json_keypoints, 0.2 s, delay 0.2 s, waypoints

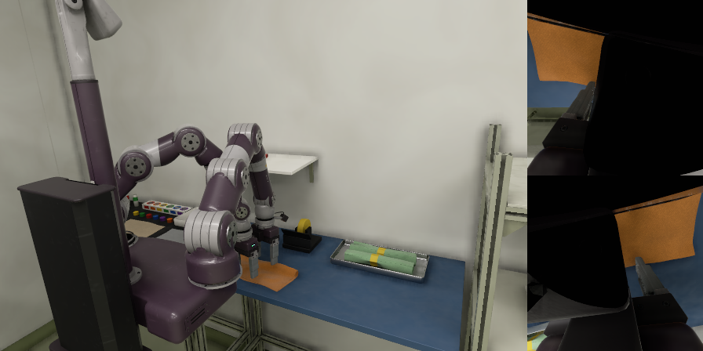R 447 -90 856, -6 1 -100, 21 98 0, 71. L 346 -71 855, 1 0 -100, -20 -98 0, 70. Base. Camera -502 -695 1480, 82 51 -27, 51 -86 -6
{"right": {"points": [454.2, -91.3, 975.8, 437.3, -134.2, 856.0, 456.1, -45.1, 856.0]}, "left": {"points": [344.6, -69.9, 975.4, 337.4, -114.6, 855.5, 355.0, -26.4, 855.4]}, "base": [0.0, 0.0, 0.000]}

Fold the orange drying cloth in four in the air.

{"right": {"points": [455.9, -91.3, 967.9, 440.7, -126.6, 848.1, 456.7, -52.3, 848.2]}, "left": {"points": [346.1, -68.5, 966.7, 340.3, -106.3, 846.8, 355.2, -31.8, 846.6]}}
